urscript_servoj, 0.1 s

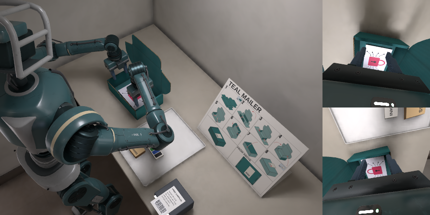R joints 52 21 -64 98 53 -103 -16, 438 -67 129, 5 -2 -100, -99 16 -5, 57. L joints 49 29 -56 90 53 -96 -52, 489 152 105, 4 -2 -100, 98 -17 5, 58. Torso joints 478. Base. Camera -103 -720 1234, 42 41 -81, 69 -73 -2
servoj([0.9126, 0.3665, -1.1204, 1.7146, 0.9265, -1.7990, -0.2833]) # right
rq_move(124) # right
servoj([0.8517, 0.5081, -0.9840, 1.5764, 0.9306, -1.6796, -0.9160]) # left
rq_move(120) # left
set_torso([0.478])
set_base([0.000, 0.000, 0.0000])

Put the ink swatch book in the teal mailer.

servoj([0.8897, 0.4600, -1.1238, 1.8120, 0.9625, -1.7962, -0.2533]) # right
rq_move(118) # right
servoj([0.8731, 0.5308, -0.9518, 1.6035, 0.9754, -1.7148, -0.9222]) # left
rq_move(117) # left
set_base([0.000, 0.000, 0.0002])
